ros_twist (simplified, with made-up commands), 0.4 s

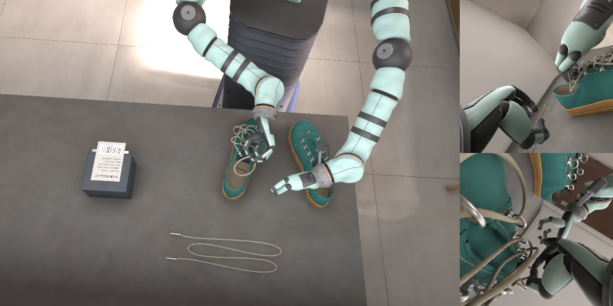R 643 50 112, 84 -47 -29, 50 87 4, 0, tips 14 31 90, 16 43 92, 6 37 55. L 699 144 82, 30 -52 -80, -54 60 -59, 7, tips 15 -25 90, 15 -54 92, 5 -36 62. Base. Camera 1020 50 1014, -39 -5 -92, -28 96 6

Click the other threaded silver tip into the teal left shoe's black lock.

right_twist: {linear: {x: -0.001, y: 0.001, z: -0.019}, angular: {x: 0.00, y: 0.00, z: 0.00}}
right_gripper: {position: 0.000}
right_thumb: {thumb_x: 0.000, thumb_y: 0.000, thumb_z: 0.000}
right_index: {index_x: 0.000, index_y: 0.000, index_z: 0.000}
right_middle: {middle_x: 0.000, middle_y: 0.003, middle_z: -0.004}
left_twist: {linear: {x: -0.001, y: 0.000, z: 0.000}, angular: {x: 0.00, y: 0.00, z: 0.00}}
left_gripper: {position: 0.007}
left_thumb: {thumb_x: 0.000, thumb_y: 0.000, thumb_z: 0.000}
left_index: {index_x: 0.000, index_y: 0.000, index_z: 0.000}
left_middle: {middle_x: 0.000, middle_y: 0.000, middle_z: 0.000}
cmd_vel: {linear: {x: 0.000, y: 0.000}, angular: {z: 0.000}}
